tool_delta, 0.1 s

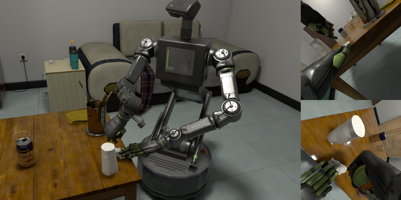R -127 689 988, 2 92 40, -82 24 -52, 0, tips 21 44 80, 17 48 125, 6 44 74, -10 40 66, -22 39 60. L -23 811 1008, -42 90 -9, 88 43 19, 29, tips 55 -104 74, 27 -143 97, 4 -154 101, -18 -145 97, -40 -123 85. Camera 1323, 2 43 90, 100 -5 0

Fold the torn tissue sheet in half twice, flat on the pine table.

R500500500500500500501t500500499i500500501m500499501r500500501l499500500 L502506504496500499485t500500500i500502502m500508508r500504504l500500500
